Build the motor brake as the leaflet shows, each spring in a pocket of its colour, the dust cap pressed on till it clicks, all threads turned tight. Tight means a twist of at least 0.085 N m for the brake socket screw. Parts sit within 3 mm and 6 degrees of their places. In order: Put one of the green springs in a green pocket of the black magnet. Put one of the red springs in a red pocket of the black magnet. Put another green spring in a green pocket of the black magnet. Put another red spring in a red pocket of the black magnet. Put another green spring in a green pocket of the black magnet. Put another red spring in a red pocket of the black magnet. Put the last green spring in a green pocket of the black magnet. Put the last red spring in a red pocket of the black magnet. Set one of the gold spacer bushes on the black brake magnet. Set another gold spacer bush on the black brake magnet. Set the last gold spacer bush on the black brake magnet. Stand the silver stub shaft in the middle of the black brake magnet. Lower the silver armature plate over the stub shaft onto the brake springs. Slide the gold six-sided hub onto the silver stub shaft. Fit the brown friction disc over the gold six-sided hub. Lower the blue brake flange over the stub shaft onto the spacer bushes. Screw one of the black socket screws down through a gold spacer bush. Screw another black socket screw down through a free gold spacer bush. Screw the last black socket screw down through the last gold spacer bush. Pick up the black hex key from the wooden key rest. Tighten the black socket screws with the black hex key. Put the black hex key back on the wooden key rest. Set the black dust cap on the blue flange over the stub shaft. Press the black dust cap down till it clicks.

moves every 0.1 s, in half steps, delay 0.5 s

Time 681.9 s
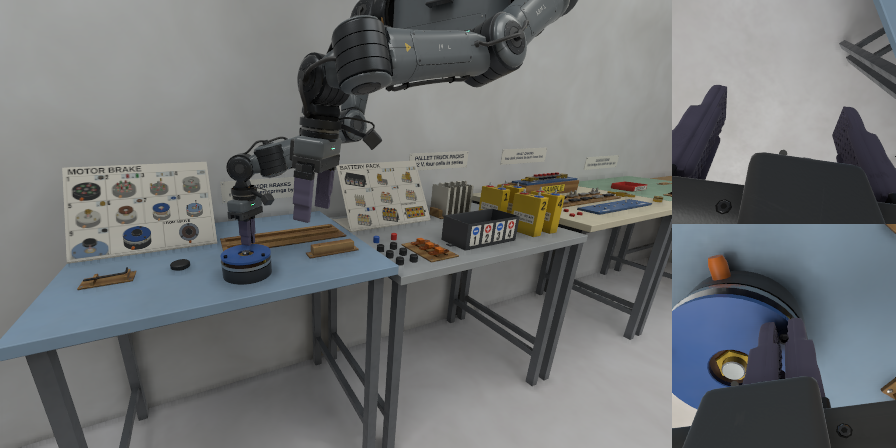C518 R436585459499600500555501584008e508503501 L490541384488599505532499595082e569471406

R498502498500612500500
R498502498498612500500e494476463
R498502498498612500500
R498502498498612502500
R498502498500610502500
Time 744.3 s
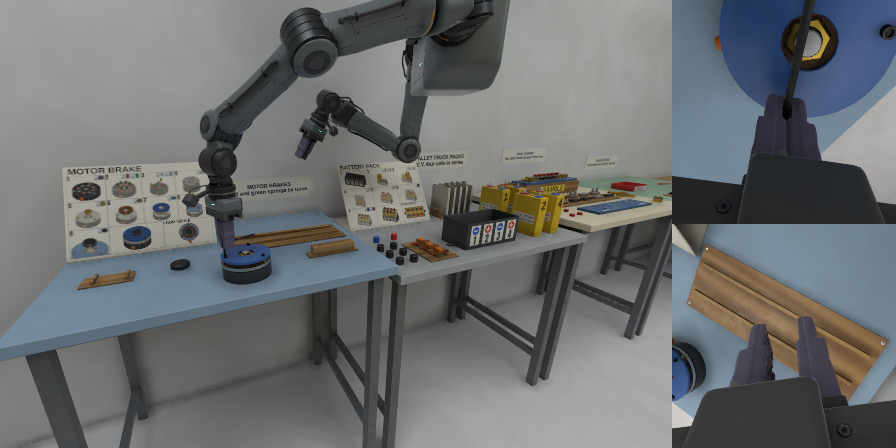C518 R466532541452588500546526585022e567526566 L429579438500600500575500434004e487465420

L545468598529450473500
L545470598528448471500
L545470596526450467500
L543470596526450465500
L543472598525452461500
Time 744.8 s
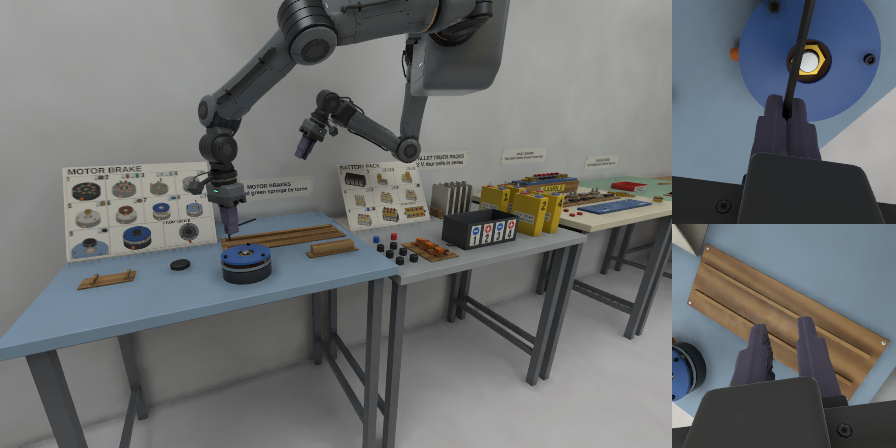C518 R466532541452588500546526585022e567526566 L434569448507599512586500449004e487460415

L545470596521454458500
L543468598519456456500
L543468594520460452500
L543468594518462450500e508532521
L541468594516464448500
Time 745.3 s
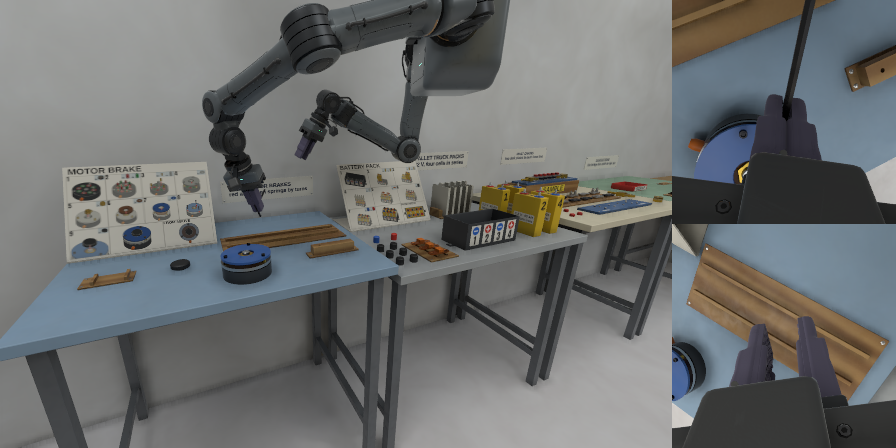C518 R466532541452588500546526585022e567526566 L446561475524587543597477493004e489467415

L541466594515466445500
L543466594513470443500
L541466592511474441500
L539468591511478441500
L538474585510482449500
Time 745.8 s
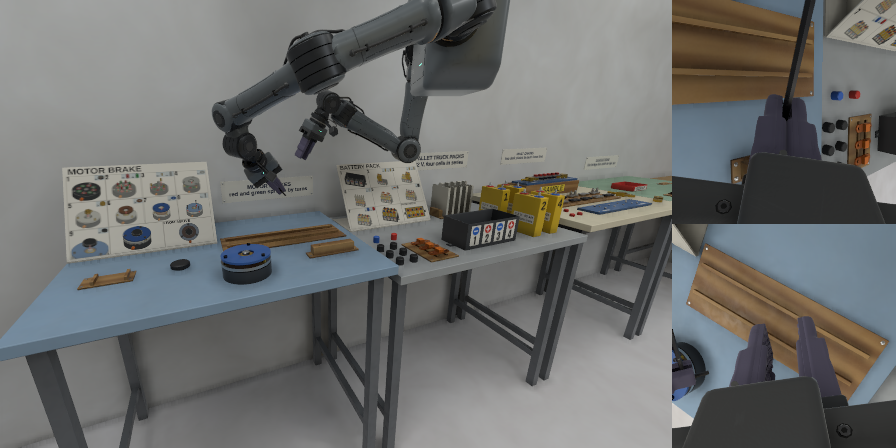C518 R466532541452588500546525585022e567526566 L457551502537563568573435520004e491476420

L537484577507488461500
L529494560503494478500
L521504543501498492500
L512504522
hold
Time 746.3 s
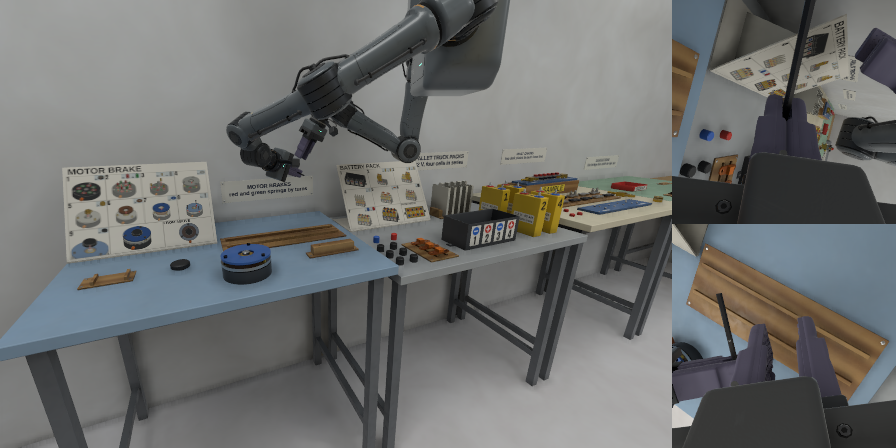C518 R466532541452588500546525585022e567526566 L469543527546532583523406524004e495487433

L500500500500500500500
hold
R498502500
R492514501
R484526500498500502500
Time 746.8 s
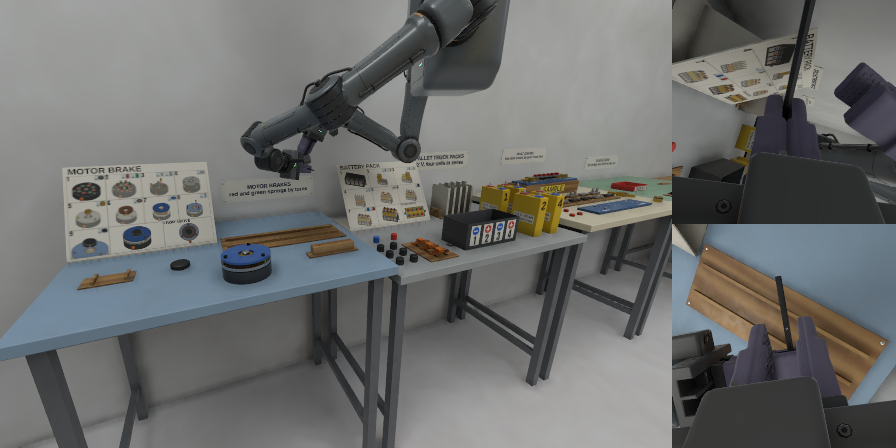C518 R466532541452588500546525585022e567526566 L474542537546526585512403523004e497491439

R482532502
R482532502
R484528500
R488524501
R494514499
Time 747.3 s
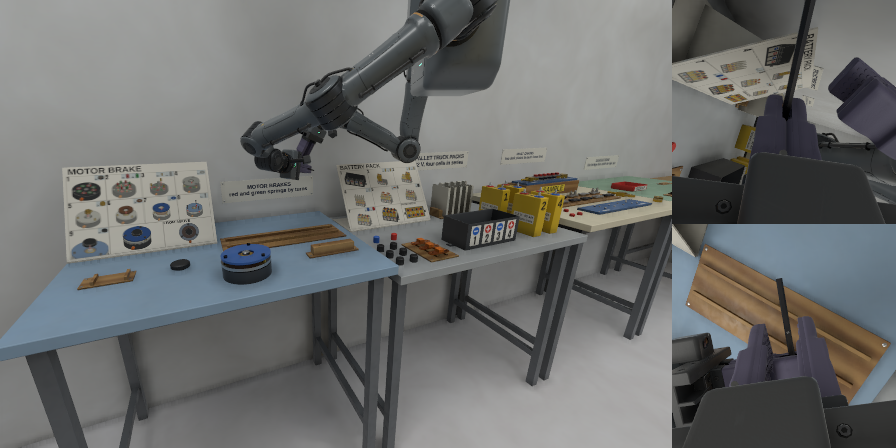C518 R464535541451587499546526585022e567526567 L474542537546526585512403523004e497491439

hold
hold
R500498500500500500478
hold
hold
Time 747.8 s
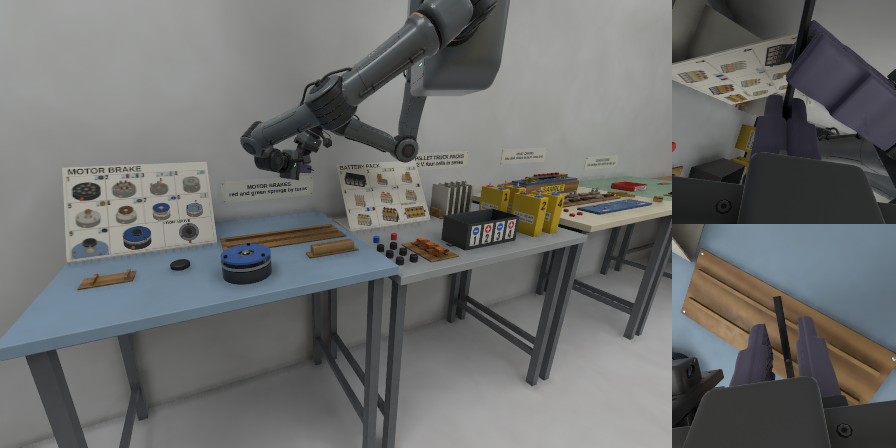C518 R460542541451587499546527585022e566526570 L474542538546526585512403523004e497491439

hold
hold
hold
hold
hold
L500502500500500500518
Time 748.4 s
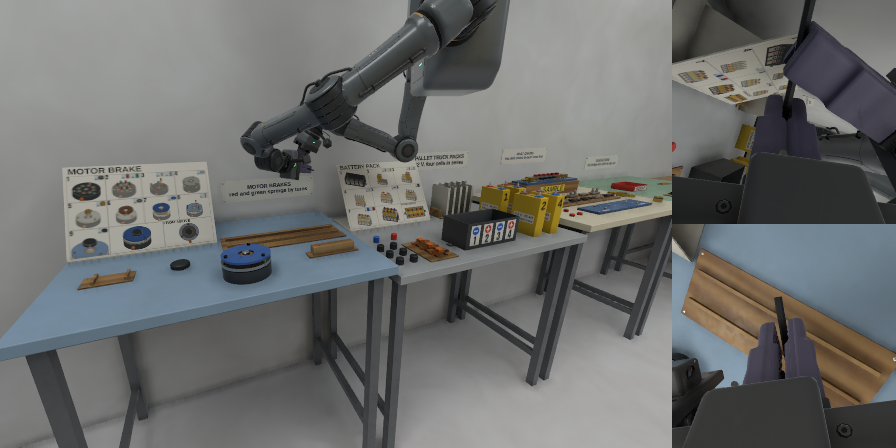C518 R460542541451587499546527585005e566526570 L474542537546526585512403523005e497491439

hold
L500500500
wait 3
L497498492
L488494478
L480490465
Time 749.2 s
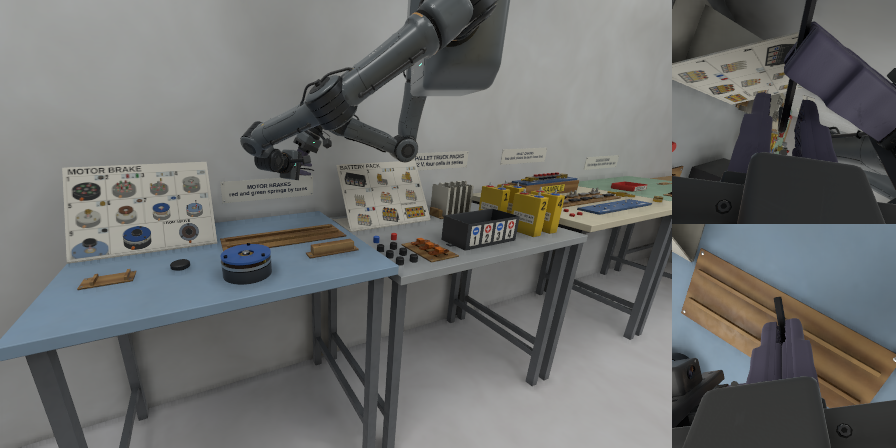C518 R460542541451587499546527585005e566526570 L474542537546526585512403523022e497491439

L473486453
L473484453
L478488461e487478474
L488494478e490482479
L495498491
L500498500
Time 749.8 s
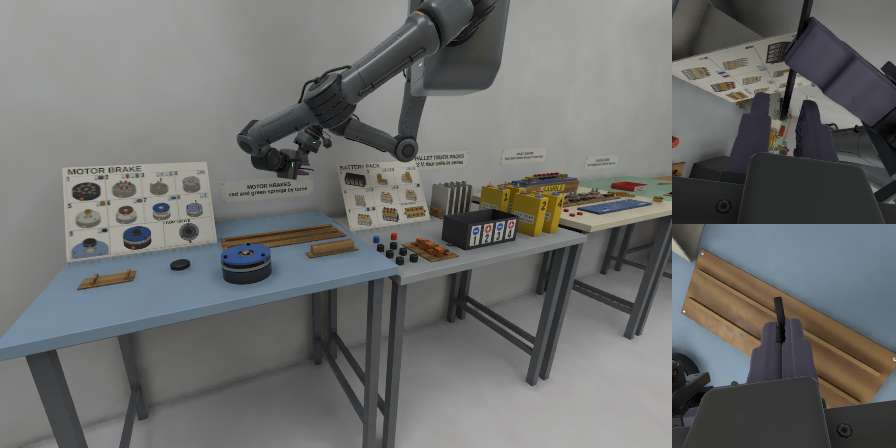C518 R460542541451587499546527585005e566526570 L471541532546526585512403523022e496489436

hold
hold
B500500502
B500500507
B500500513
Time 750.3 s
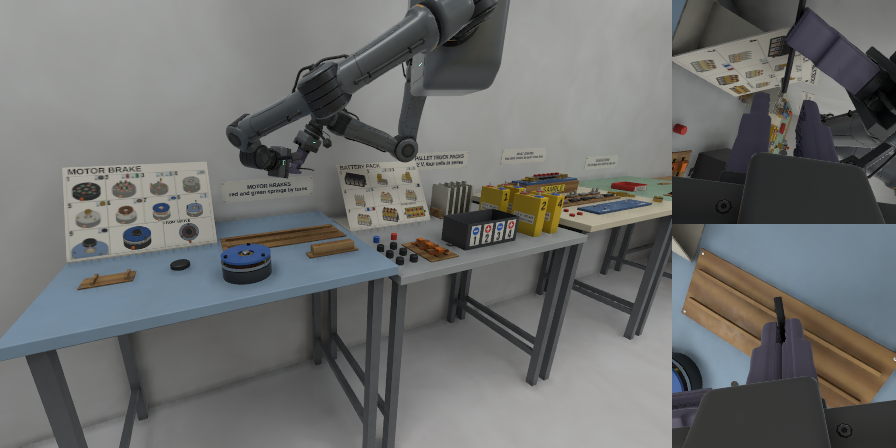C518 R460542541451587499546527585005e566526570 L467539524546526585512403523022e494485432

B500500521
B500500528
B500500535
B500500541
B500500547
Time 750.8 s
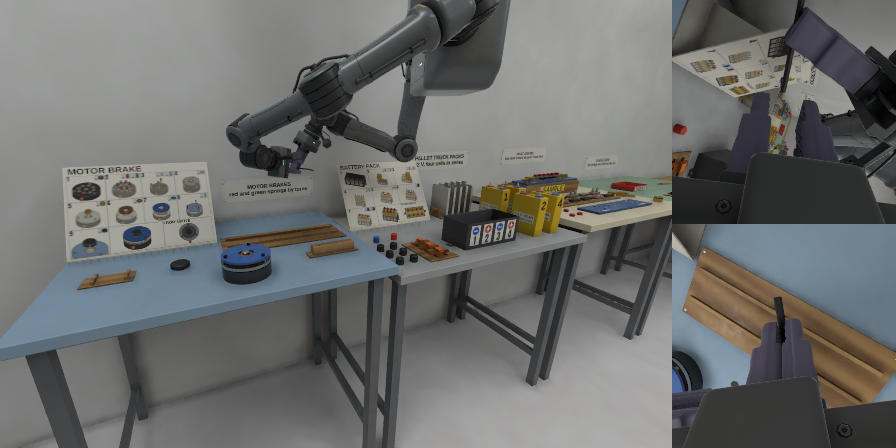C518 R459542538451587498544527586005e564526570 L466539522545526586512403523022e495485430

B500500553
R500500500 B500500558
B500500563
B500500567
B500500571
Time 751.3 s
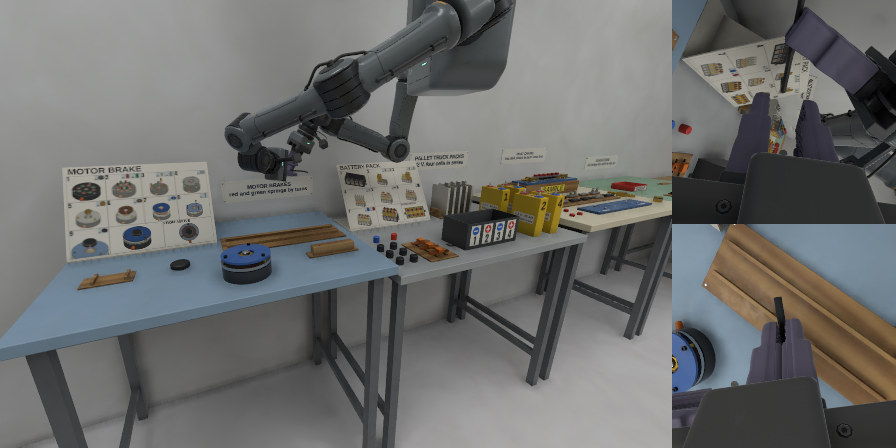C518 R455542521452587491532527591005e554526567 L464539506532526591508403524022e506485418

B500500574
B500500577
B500500579
B500500581
B500500582
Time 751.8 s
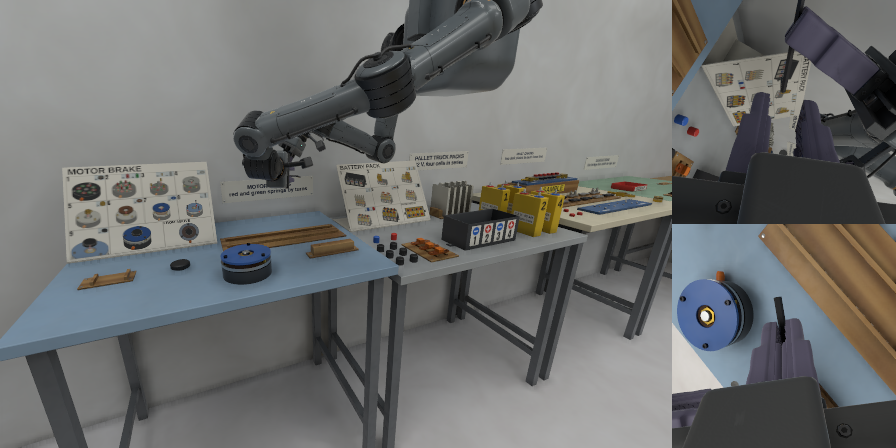C518 R454542489456587480508526596005e538526558 L466538476508526596502403526022e528485402

B500500582
B500500581
B500500580
B500500579
B500500577
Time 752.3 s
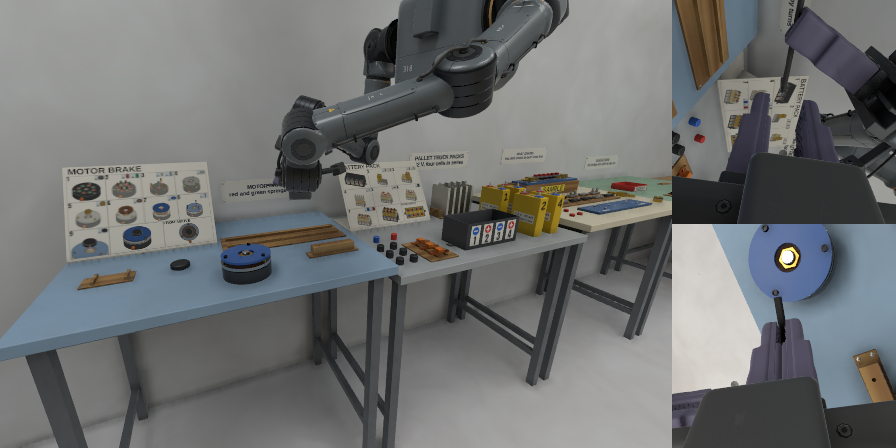C518 R463542450464587467478526594005e522526543 L479538442478526594494403525022e561485391

B500500574
B500500570
B500500566
B500500561
B500500557
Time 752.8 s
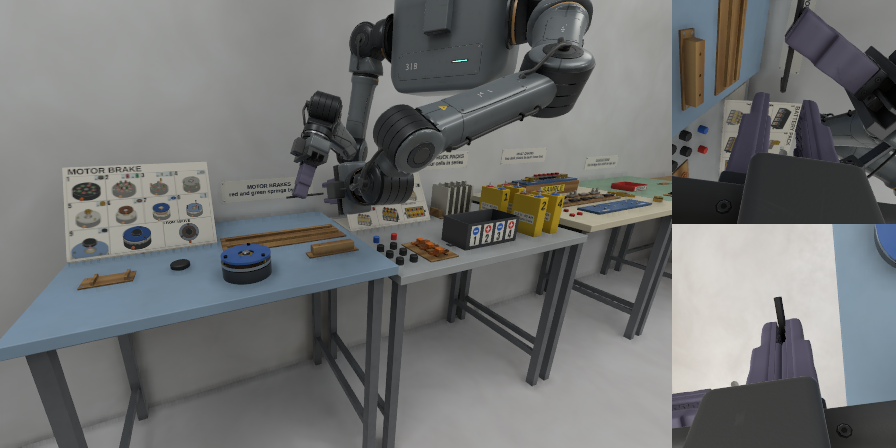C518 R483542417476587458451526583005e512526523 L501538414451526583487403522022e595485390

B500500551
B500500545
B500500539
B500500533
B500500526
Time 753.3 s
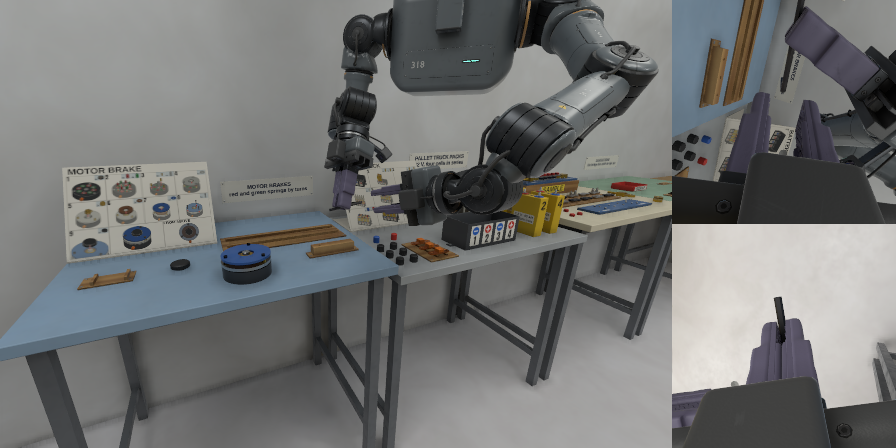C518 R507542395487587453432526568005e508526505 L525539397431526568482403518022e622485397

B500500519
B500500512
hold
hold
hold
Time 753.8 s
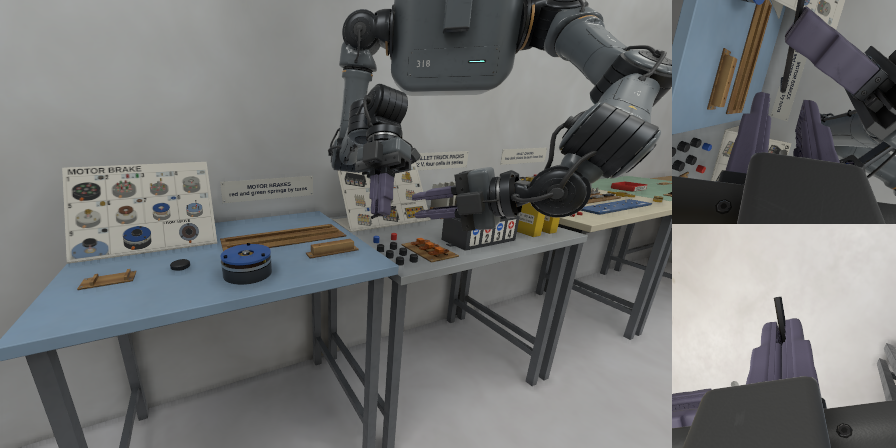C518 R523542386494587452423527557005e508526494 L540539390422526558479403515022e636485404

hold
hold
R473500507502502500500
R444502513502504500500
R421504521504506502500
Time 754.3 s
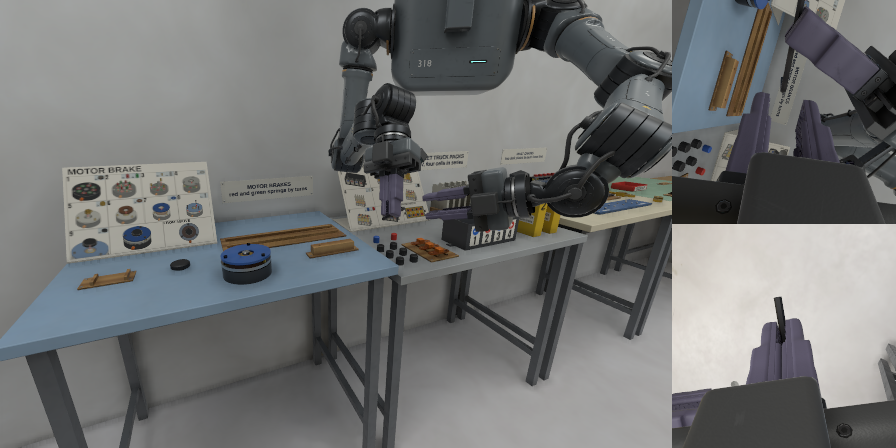C518 R525542384495587451421527556005e508526493 L542539389421526556479403515022e638485405

R402504525506508503500
R392502525504510502500
R394504526504510502500
R392504527505510505500
R392502527506510503500
R392502525506508503500
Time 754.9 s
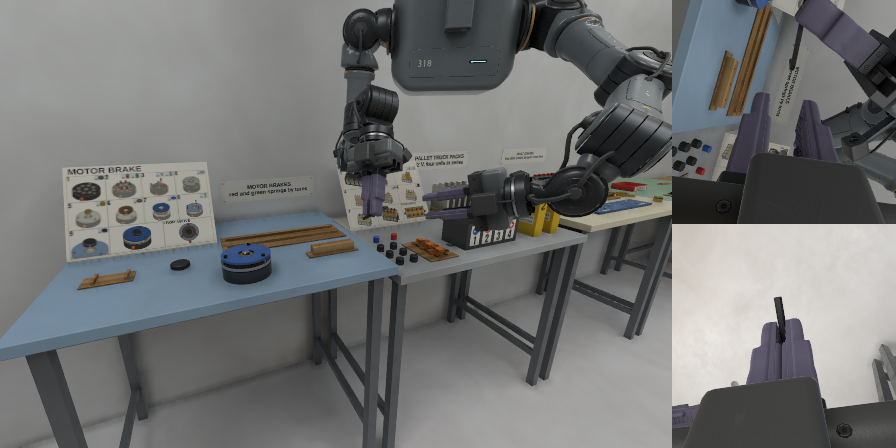C518 R511542388493588454423525559005e516527497 L542539389421526556479403515022e638485405

R394502526505508505500
R392502525503510504500
R392502527503510504500
R394502526504510502500
R392502525506510503500
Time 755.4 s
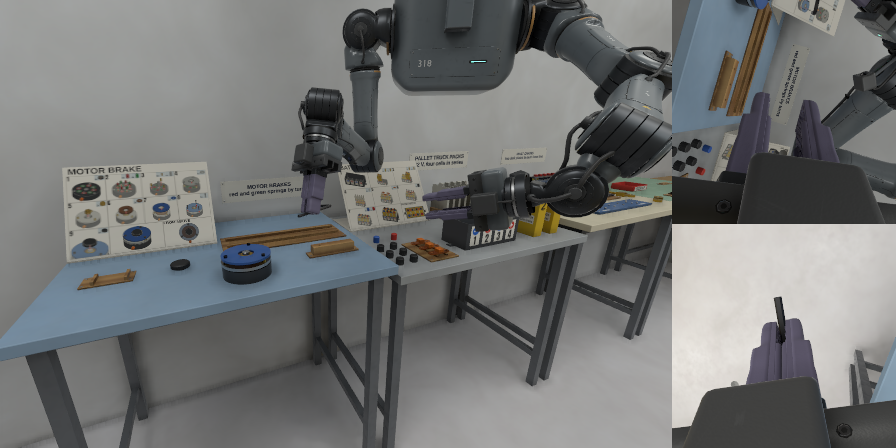C518 R481543395488590459428521567005e525526492 L542539389421526556479403515022e638485405

R392502525505508505500
R392502527503508504500
R394502528503510504500
R394502526503510504500
R392502527503510504500
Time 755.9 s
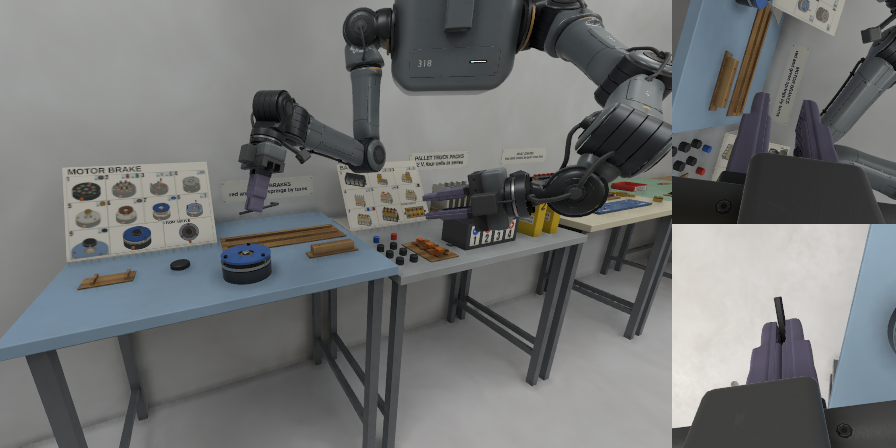C518 R452545403482591463434516573005e519525482 L542539389421526556479403515022e638485405

R394502528503508504500
R394502526503508504500
R394502528503510504500
R394502528503510504500
R394502528503508504500
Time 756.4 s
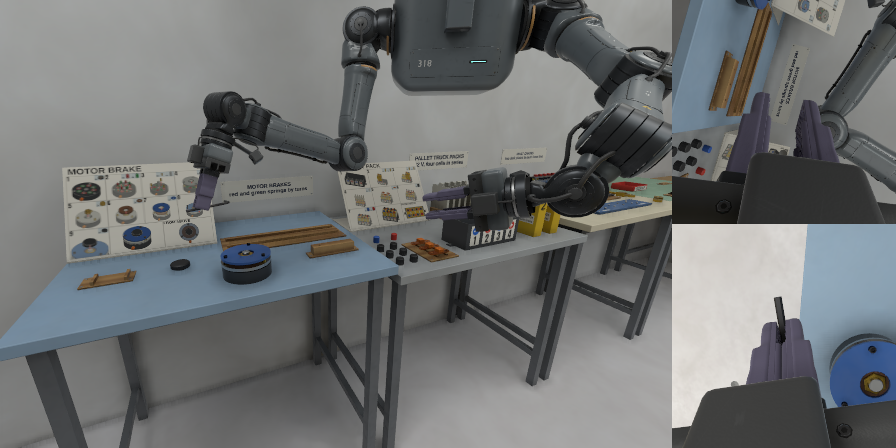C518 R422545410476592469440511579005e502522477 L542539389421526556479403515022e638485405

R394502526502508504500e418460510
R394502526502510504500e418454512
R394502528503510504500
R396502526503508504500
R396502524502508504500
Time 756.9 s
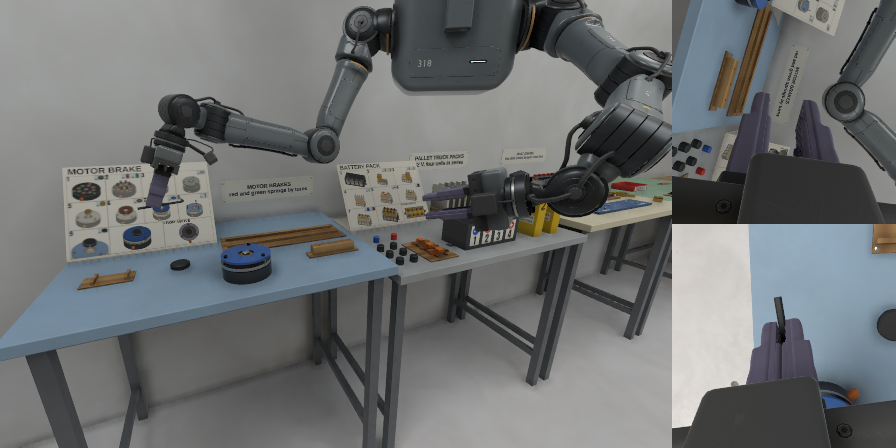C518 R392546417471592474447506584005e481514477 L542539389421526556479403515022e638485405

R398502524501508506500
R417500520503506504500
R444500515502506502500
R471502509
R494502503502500502500
